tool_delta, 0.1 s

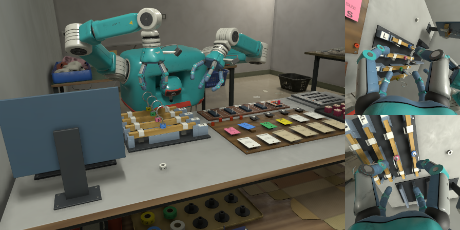R -74 219 964, 0 100 -1, -66 -1 -75, 78, tips 0 -46 123, 45 0 123, 0 45 123, -45 0 123. L 104 235 1025, -49 71 -51, 17 -50 -85, 71, tips 0 42 123, 43 0 123, 0 -42 123, -42 0 123. Base. Camera 1241, -1 33 94, 100 4 0

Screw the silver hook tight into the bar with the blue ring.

R473491489500500522502t500499500i502500500m500501500r498500500 L500500500500500500501t500500500i499500500m500500500r500500500
